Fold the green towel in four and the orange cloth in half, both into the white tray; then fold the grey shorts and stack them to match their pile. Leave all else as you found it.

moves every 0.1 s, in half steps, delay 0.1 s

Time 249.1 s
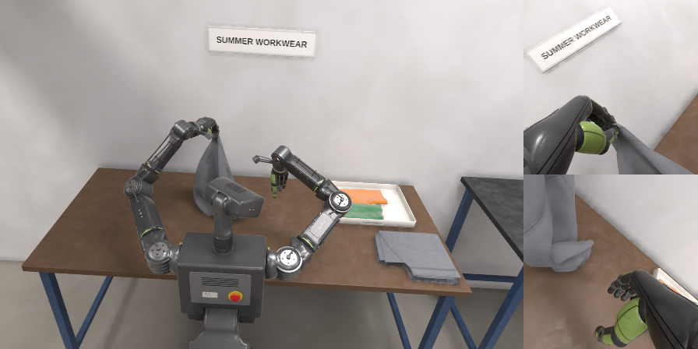C531 R529740599499597476504524597059t515510624i521584625m504584625r488585621l472587609e587716547 L459692639526582551463557427000t520450620i522440627m504450623r488450621l473448610e393717562

hold
hold
hold
L486502497498498500500
L476508498498496501500
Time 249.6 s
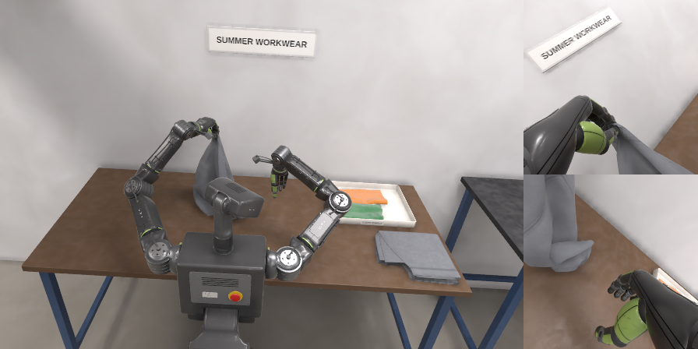C531 R529740599499597476504524597059t515510624i521584625m504584625r488585621l472587609e587716547 L459692639526582551463557427000t520450620i522440627m504450623r488450621l473448610e392718562

L467512501496496501500
L463516502496496501500e478502489
L458518503496494501500e476506488
L459518501495492503500
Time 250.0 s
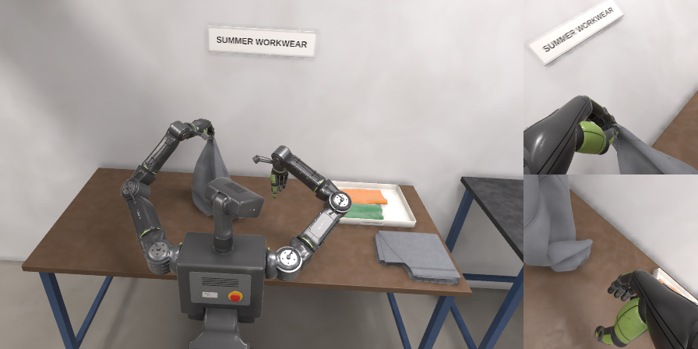C531 R529740599499597476504524597059t515510624i521584625m504584625r488585621l472587609e587716547 L452696640523584549465555424000t520450620i522440627m504450623r488450621l473448610e388719560

L457522500495492503500
L452526501493492503500
L452528503493492503500
L451530501493492503500
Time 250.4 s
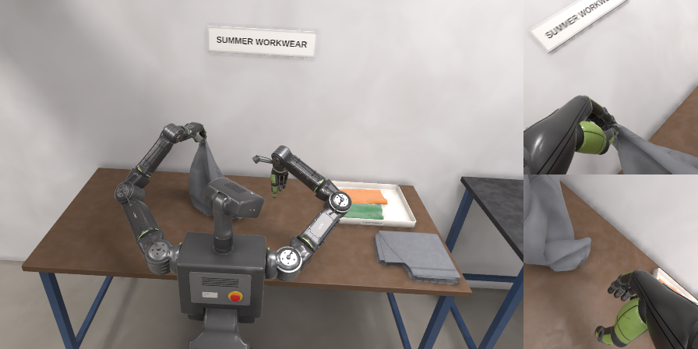C531 R529740599499597476504524597059t515510624i521584625m504584625r488585621l472587609e587716547 L442702641519586547469551420000t520450620i522440627m504450623r488450621l473448610e383722558

L451534501493492503500
L451534501493490503500
L451540501493490503500
L451542499491490502500
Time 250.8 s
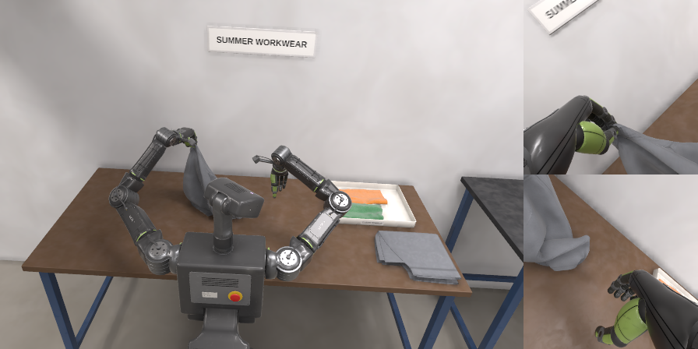C531 R529740599499597476504524597059t515510624i521584625m504584625r488585621l472587609e587716547 L431710641514589544473546415000t520450620i522440627m504450623r488450621l473448610e377726555

L449544496491490502500
L449546496491490502500
L452550495493492503500e474518480
L454552495493490503500e474516478
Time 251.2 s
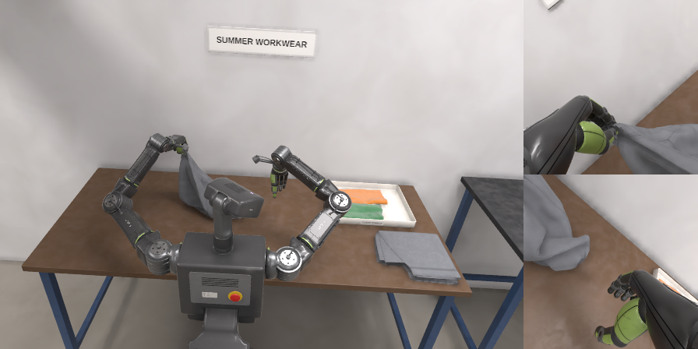C531 R529740599499597476504524597059t515510624i521584625m504584625r488585621l472587609e587716547 L420721641510592539479540411000t520450620i522440627m504450623r488450621l473448610e372731551

L454552495491490502500e476518478
L456552496491490502500
L456550496491490502500
L458552496491490502500
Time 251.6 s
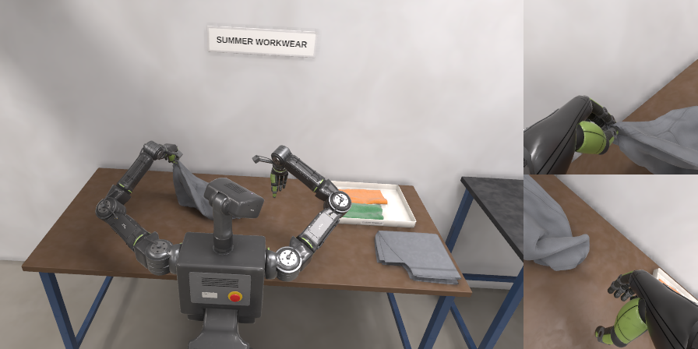C531 R529740599499597476504524597059t515510624i521584625m504584625r488585621l472587609e587716547 L410733640506594534485534407000t520450620i522440627m504450623r488450621l473448610e367735546

L459550499493492503500
L459548499494492501500
L462548497492490500500
L464546498492490500500
